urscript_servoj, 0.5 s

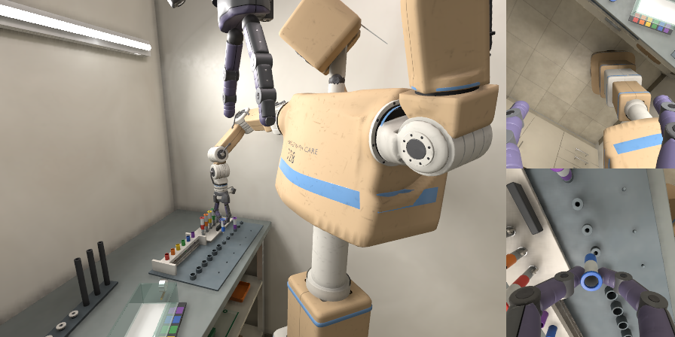R joints 66 87 -109 104 -48 -10 -15, 197 -526 115, 0 1 -100, -47 88 1, 9, tips 0 -13 145, 0 13 146. L joints 167 5 -147 83 -83 79 -142, 328 243 634, 0 0 -100, 0 -100 0, 126, tips 0 75 146, 0 -74 147. Torso joints 728. Base. Camera 430 564 646, -32 -91 -25, -94 33 -1
servoj([1.1523, 1.5196, -1.9060, 1.8168, -0.8355, -0.1774, -0.2606]) # right
rq_move(236) # right
set_thumb([0.000, -0.013, 0.145]) # right
set_index([0.000, 0.013, 0.146]) # right
servoj([2.9140, 0.0913, -2.5681, 1.4487, -1.4531, 1.3720, -2.4730]) # left
rq_move(0) # left
set_thumb([0.000, 0.075, 0.146]) # left
set_index([0.000, -0.074, 0.147]) # left
set_torso([0.728])
set_base([0.000, 0.000, 0.0000])

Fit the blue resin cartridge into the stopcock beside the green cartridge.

servoj([1.1369, 1.6082, -1.8517, 1.4777, -0.8659, 0.0873, -0.5939]) # right
rq_move(255) # right
set_thumb([0.000, 0.003, 0.138]) # right
set_index([0.000, -0.009, 0.136]) # right
servoj([2.9115, 0.0904, -2.5704, 1.4458, -1.4515, 1.3724, -2.4741]) # left
set_base([0.000, 0.000, -0.0001])
